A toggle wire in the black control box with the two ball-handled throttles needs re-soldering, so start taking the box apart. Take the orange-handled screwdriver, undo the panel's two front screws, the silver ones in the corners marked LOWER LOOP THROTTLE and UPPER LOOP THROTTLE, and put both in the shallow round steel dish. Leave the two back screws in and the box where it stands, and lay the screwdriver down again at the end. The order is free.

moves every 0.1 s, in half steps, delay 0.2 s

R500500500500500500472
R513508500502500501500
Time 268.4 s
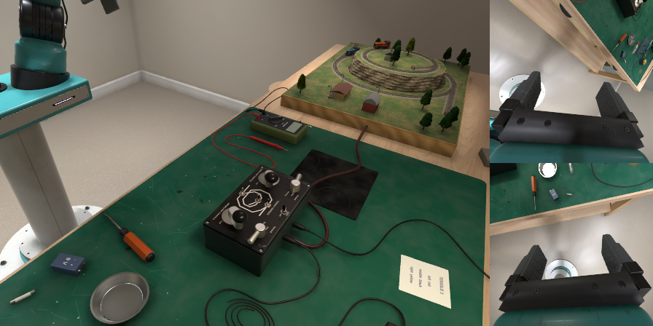C537 R381543345543585471446498416094 L415546470539583459488461409094

R534520500503500503500
R563536501506500508500
R585548501507500511500
R596556501508500509500
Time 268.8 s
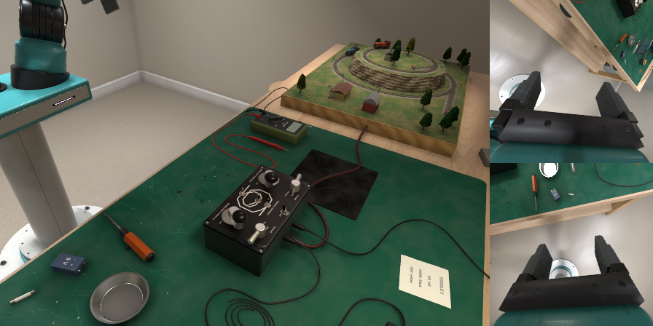C537 R389547345540587473446499416066 L415546470539583459488461409094

R599558499506502508500
R601558500506504508500
R601558500506504506500
R599556499505504506500
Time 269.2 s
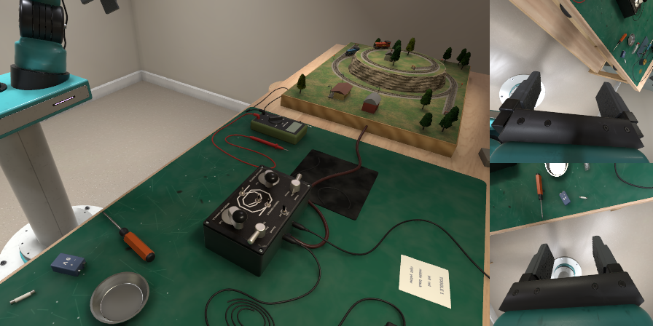C537 R411560345534591477445499417066 L415546470539583459488461409094

R601556498503504505500
R599556499501506503500
R597556499502508501500
R595558498502508501500
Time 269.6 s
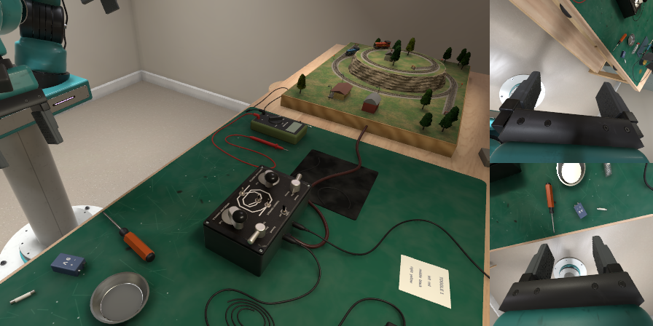C537 R433572345529593479442500419066 L415546470539583459488461409094

R590560499502508501500
R571564499502508501500
R551574499503506503500
R528568498503506505500
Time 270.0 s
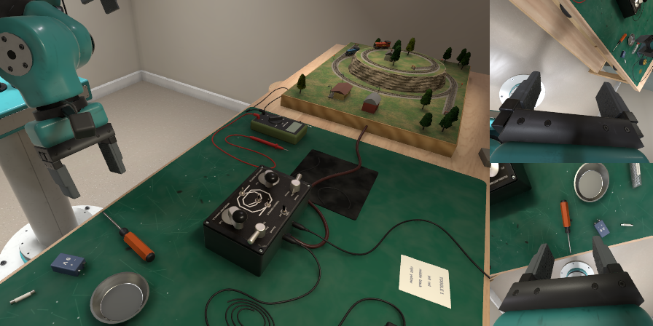C537 R452586346527594479437501423066 L415546470539583459488461409094

R511552499503506505500
R500530500503504505500
R498512499
R500502500
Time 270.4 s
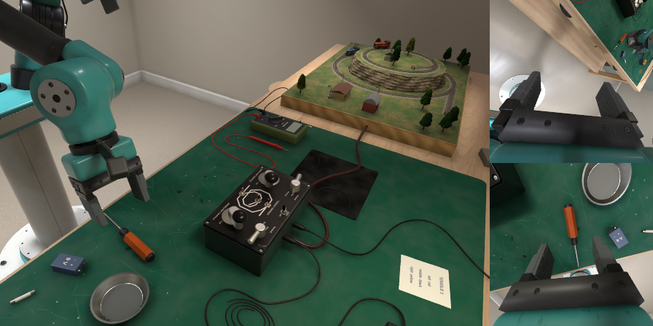C537 R456597346521596481434500425066 L415546470539583459488461409094

hold
R500500500500500500478
R500506500
R503516499
R504530495
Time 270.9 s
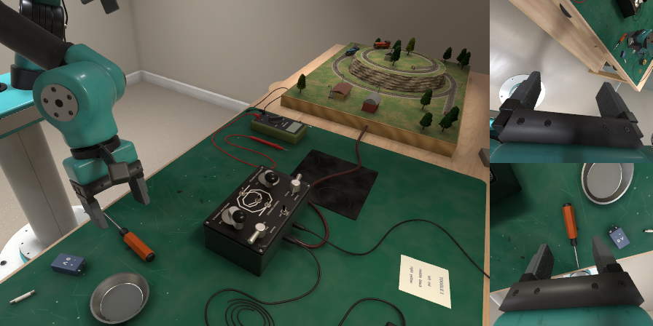C537 R456598346522596480434500425059 L415546470539583459488461409094

R504540493
R504544493
R506540494
R506530494
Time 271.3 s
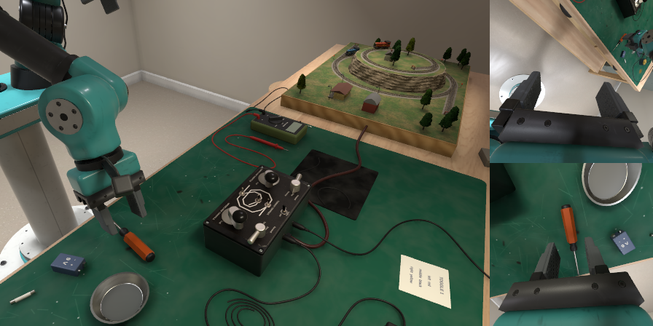C537 R457606344521596481434500425044 L415546470539583459488461409094

R506522495
R503516497
R503514499500500500460
R503508499500500500460
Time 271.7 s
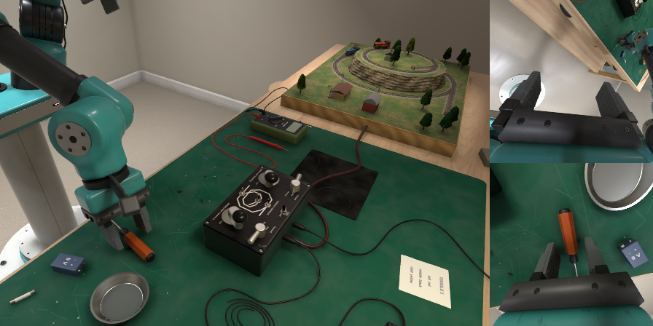C537 R458611343522596480434500425044 L415546470539583459488461409094

R501504498501500498460
R501502498500500500467
hold
hold
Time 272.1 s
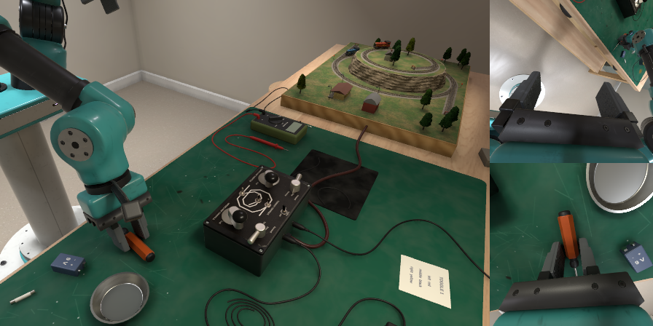C537 R458612343522596481434500425021 L415546470539583459488461409094

hold
hold
R499484502 L514506483488486511460
R499464502 L528514465474472523460
R501444503499496497500 L539522449465460533460
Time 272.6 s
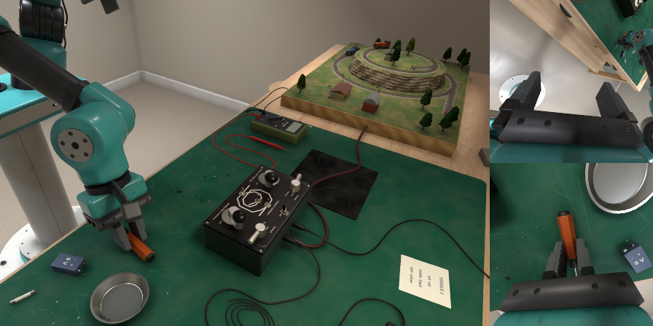C537 R458612343521596481434500425020 L416546470538583459490459409093

R503432505497492495500 L546524439458452541460
R503434516499488496500 L548524440459446546500
R506442535501484498500 L549524442467442546500
R507450544500482500500 L546522445472444544500
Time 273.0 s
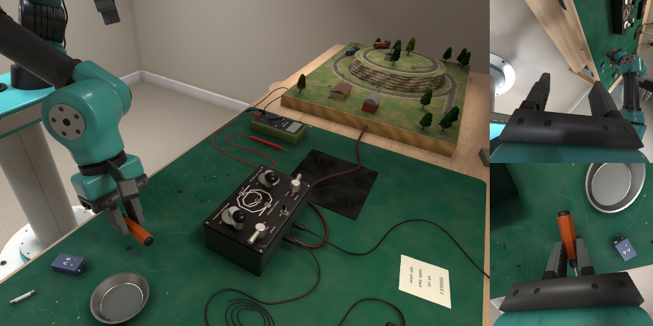C537 R458599344525595481437500423020 L425551458532579447531439428057

R506468535500486500500 L533514460478464531500
R505486525500490500500 L518506476484486518500
R503492518500494500500 L511502485486496512500
R501494517501494503500 L513502485486498510500
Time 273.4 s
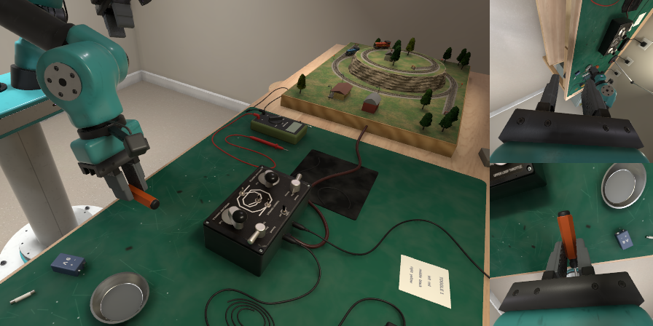C537 R460591352527595484446501416020 L434555448529576442568441457040

R503494518501494503500 L514504483486498510500
R503494518500494500500 L509506484488498511500
R502494520500494500500 L509506486488500511500
R502494520500494500500 L510504487488500513500
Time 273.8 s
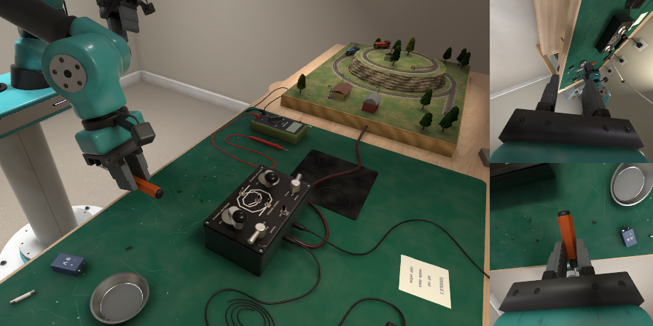C537 R460589356527595485450501413020 L436556445525572435574442465040

R503494518500494500500 L512504487488498513500
R503494516500494500500 L510504487486498510500
R503492524501492503500 L515506478483492520500
R506484542501486503500 L526512464482480538500
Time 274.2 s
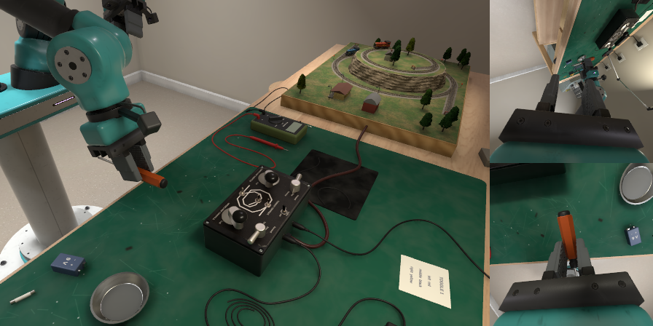C537 R461588361528595486455500411020 L439557441519566427579446472040

R508480555500482500500 L532516458480472552500
R509480557500482500500 L538520453477468560500
R507484550499484502500 L544522445475470568500
R506488542499486502500 L549524438472474571500
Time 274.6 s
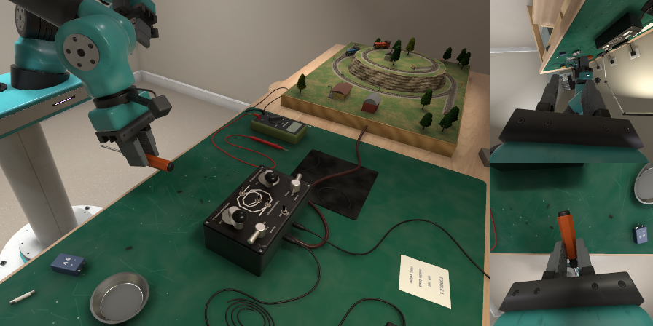C537 R462585370528595489464500407020 L444560434512560421595470492040

R504492526502490501500 L550524434472478575500
L552524433473482580500
R500500500 L555524431476486583500
L553524431478492583500
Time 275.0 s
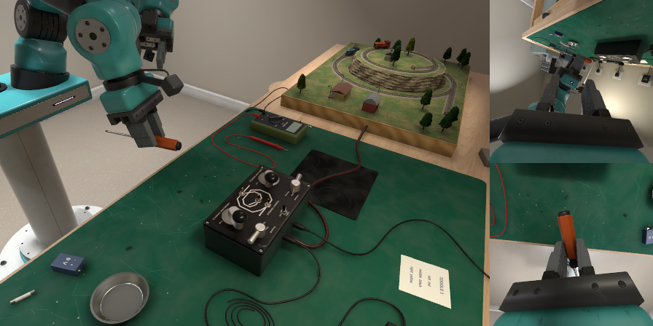C537 R463582378528596492473500404020 L456565420499545411596526512040

L556526429483498583500
L558526428487504582500
R500500500 L559528426489508582500
L547528431493512571500
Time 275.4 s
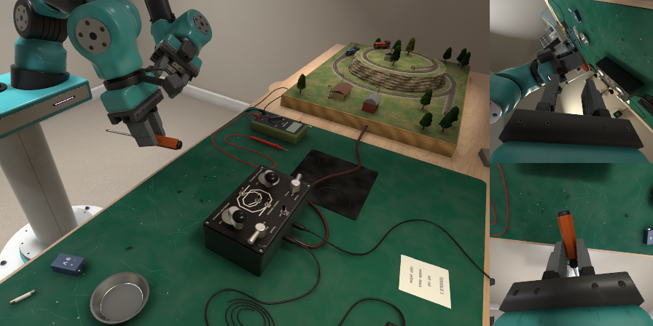C537 R463582378528596492473500404020 L468571405481524405561579508040

L533530435498516560500
L521528439501518551500
L507528450501516536500
L492524464500510521500
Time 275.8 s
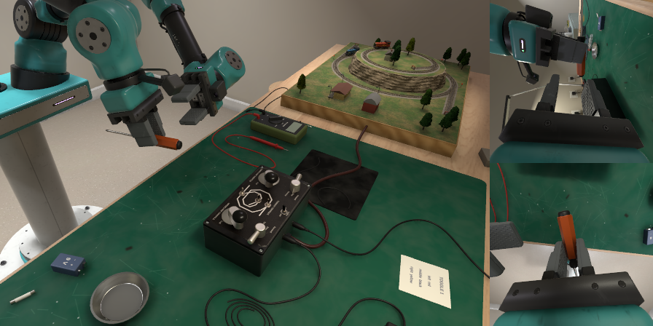C537 R463582378528596492473500404020 L478577390463506407514599500040

L491512481
L496504492499500502500
hold
hold
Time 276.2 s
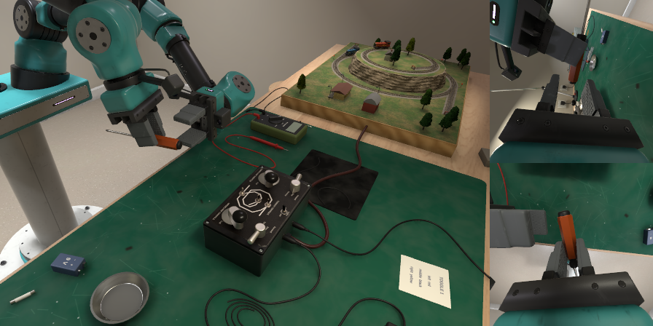C537 R463582378528596492473500404020 L477581384456500410500600500040

L500502494500500500496
L498504487
L493508477
L491508470
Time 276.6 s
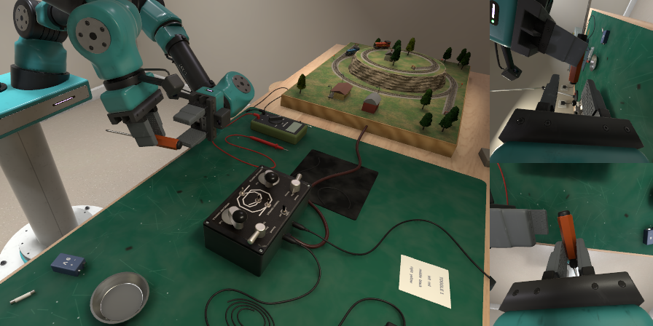C537 R463582378528596492473500404020 L477582383456500410500600500036

L488504465
L486502464
L487500473
L489500480
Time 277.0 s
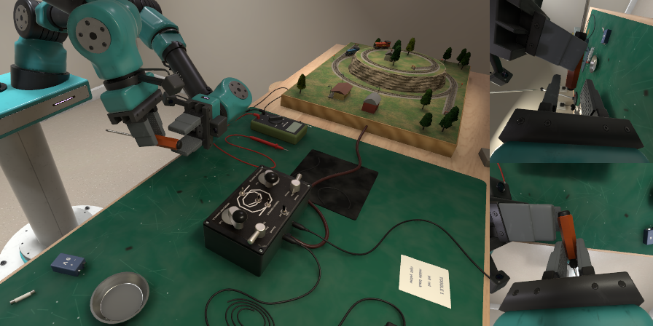C537 R463582378528596492473500404020 L474583375456500410500600500036

L492500485
L495500490500500500464
L497500495
hold
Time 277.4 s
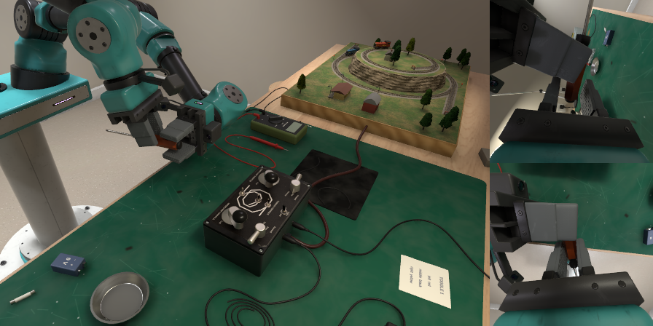C537 R463582378528596492473500404020 L473583372456500410500600500035

hold
R500498500
hold
hold
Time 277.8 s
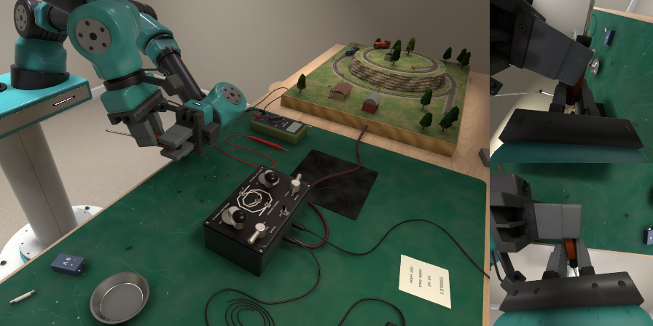C537 R463582378528596492473500404020 L473583371456500410500600500017

hold
R500498500498500499525
hold
hold
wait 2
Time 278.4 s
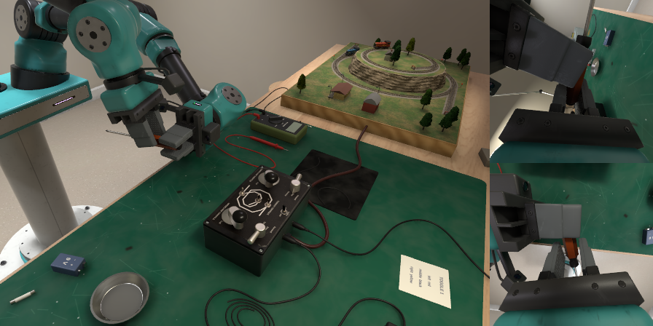C537 R463582378528596492473500404041 L473583371456500410500600500017

hold
R494490498
R487472494
R481458492509518497500
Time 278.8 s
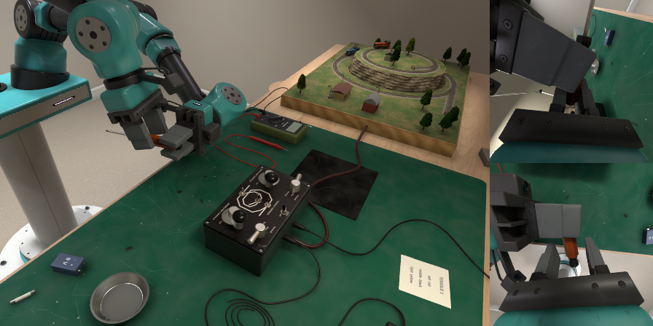C537 R462581377528596492473500404045 L473583371456500410500600500017

R480454492524550489500
R481454492534574484500 L508498507499498497500
R487460494541584483500 L523494522498496493500
R499470496545586485500 L540484540497494484500
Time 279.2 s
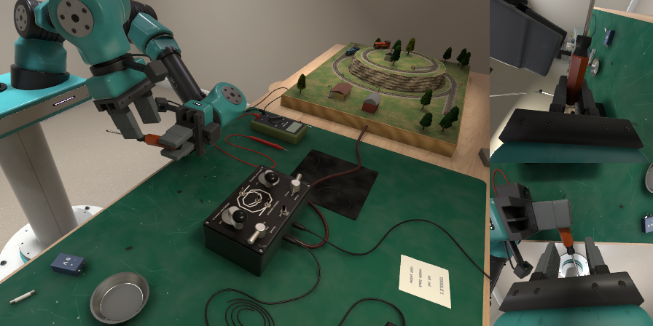C537 R459573376532595496450513415045 L473583371456500410500600500017

R516480497548588486500 L557468553492492472500
R530494499550586488500 L569452553486488458500
R535506501551584491500 L577438543482486444500
R535514502554582494500 L575430528480484431500
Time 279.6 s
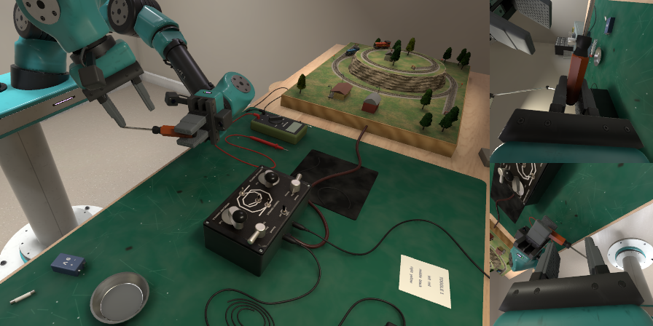C537 R460567375542591504413542473045 L483578381462503408517598496017

R537518503556582494500 L574424517477484419500
R539516504556580494500 L570428511475484411500
R539516504559578498500 L562442509479484407500
R537516503561578498500 L551464499480484408500
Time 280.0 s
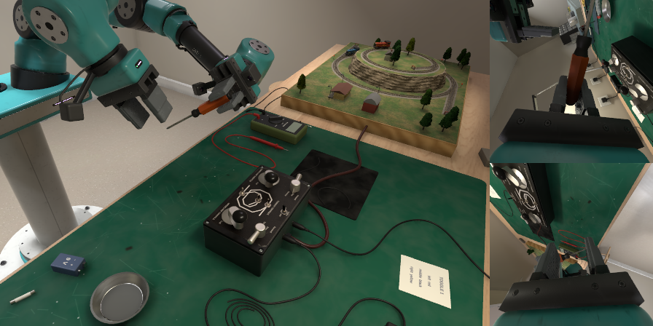C537 R468570375551585511422541547045 L499562387476506403569571487017

R537518503563578499500 L538490487483486407500
R537516503565574501500 L523510480486488418500
R537516501566574502500 L509518478489490440500
R537514501568574502500 L500518481495494463500
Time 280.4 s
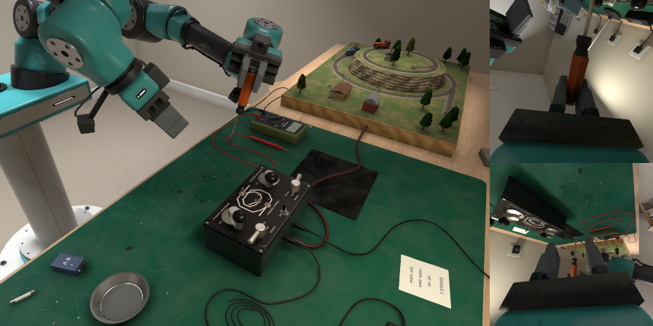C537 R477574377560578517466506594045 L509556387491506401599507492017

R537516503570572503500 L497510491
R537516503570568503500
R537516503572566504500 L500500500500500500500
R536518505576566505500
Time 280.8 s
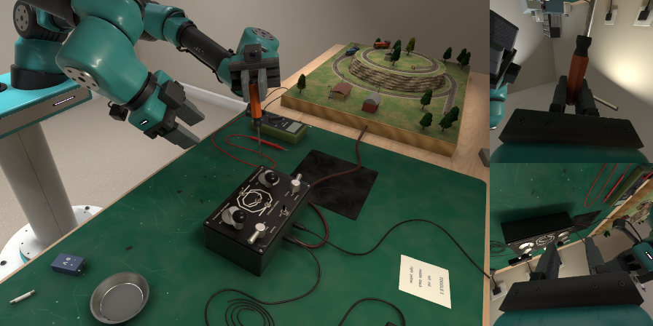C537 R485577377568570521519455587045 L510559384496505400599484495017

R534516506576564505500
R536518507578562505500
R536518507580560506500
R532518506572552506500
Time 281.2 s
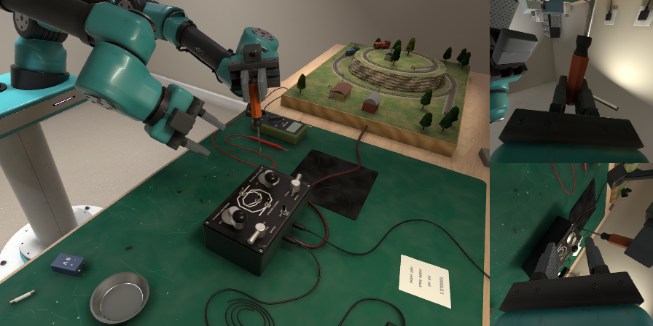C537 R493581378576561522554421530045 L510559384496505400599484495017

R522512505555540505500
R514508502535524502500
R506502500515510500500
hold
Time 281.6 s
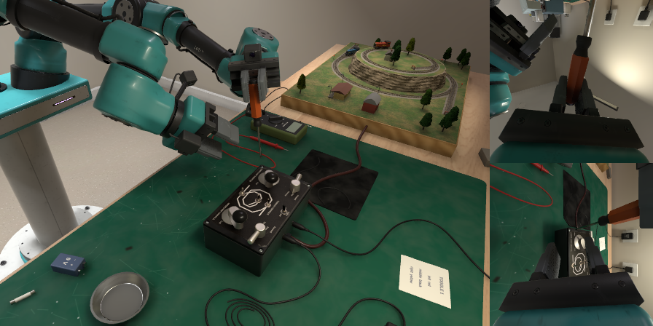C537 R499584380581554522558424471045 L510559384496505400599484495017

hold
hold
R501500498517510505500
R501502496539522510500
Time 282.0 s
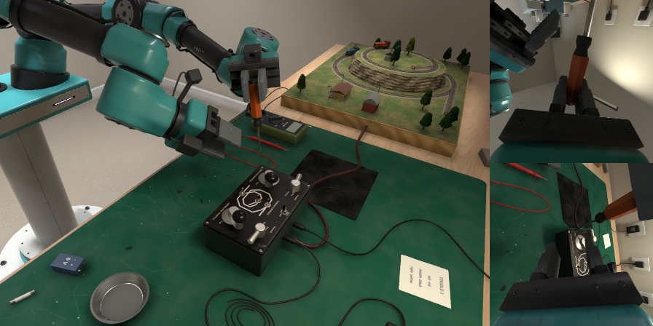C537 R499584380582553522557425467045 L510559384496505400599484495017

R502502492560534515500 L500502500
R501500490574542519500 L500504500
R501498490581546521500 L502508501
R503500490585548524500 L501510503
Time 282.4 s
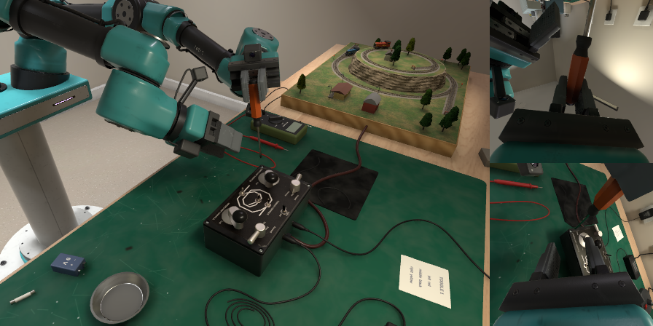C537 R500584379581553525554448433045 L510559384496505400599484495017

R504502489583548524500 L499510502
R504500489583548524500 L500508500
R502500488584548526500 L500510500
R503500490580546525500
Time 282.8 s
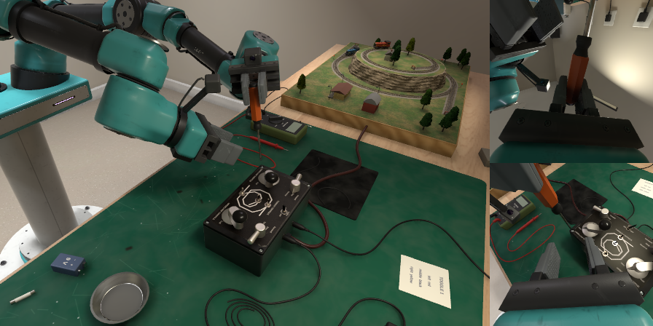C537 R500584376581551529522519404045 L510562384496505400599484495017

R502500492567538521500 L500502500
R502500494546526514500
R501500496525514508500
hold
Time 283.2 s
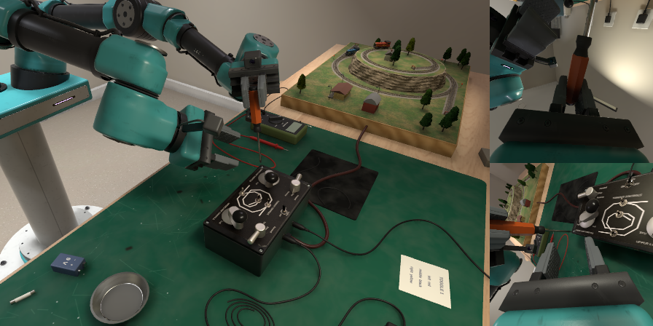C537 R501584374581550531490564424045 L510563384496505400599484495017

hold
L503506499
L504512499
L504512499
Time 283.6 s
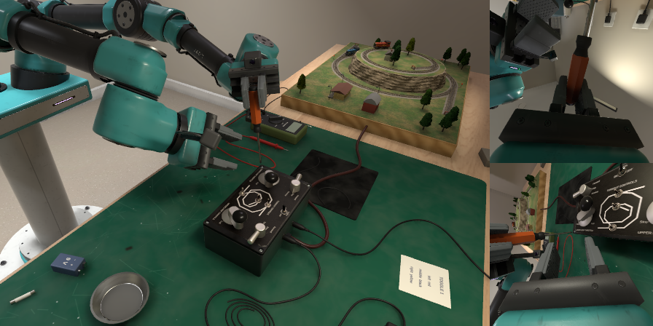C537 R501585374581550531487566426045 L510563384496505400599484495017

L503506499
L501508498
L501510498
hold
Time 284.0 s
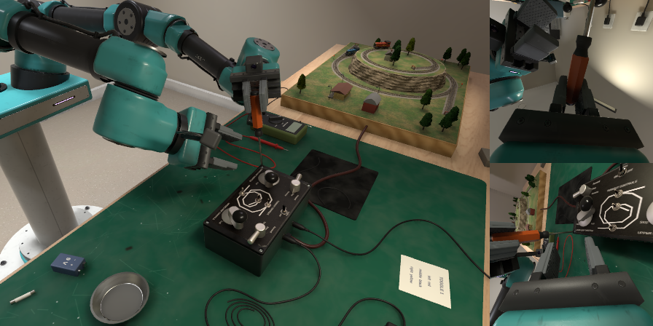C537 R501585374581550531488566426045 L511565384496505400599484495017

hold
R485494481 L503506497497492501500
R470488461 L503506497497484501500
R462482448 L503506497497474503500
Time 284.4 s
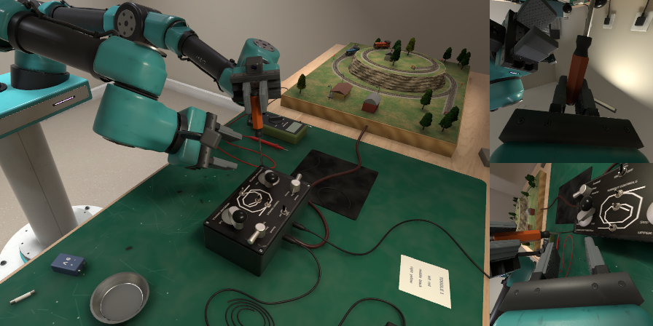C537 R501584374581550531488566426045 L511565384497504400599484496017

R457482443 L507506498494464505500
R457480443 L506506500494460506500
R464486453 L506506500494458506500
R473488464 L506506500494456506500
